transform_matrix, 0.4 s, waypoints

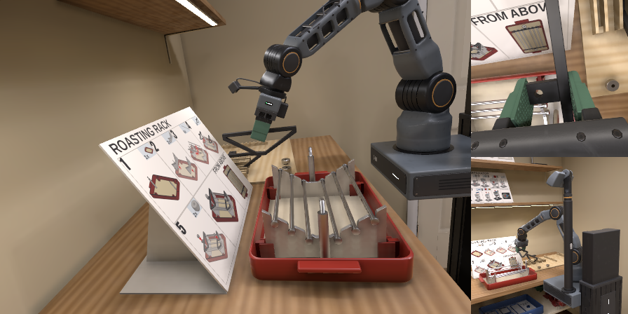R 541 183 178, 40 -1 -91, -1 -100 1, 46. Base. Camera 486 909 332, 17 -95 -28, -98 -13 -14
matrix: 0.915 -0.015 0.404 0.541 -0.010 -1.000 -0.013 0.183 0.404 0.008 -0.915 0.178; gripper: 0.046
base: 0.000 0.000 0.000

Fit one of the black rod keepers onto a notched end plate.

matrix: 0.914 -0.027 0.405 0.483 -0.024 -1.000 -0.012 0.339 0.406 0.002 -0.914 0.185; gripper: 0.036
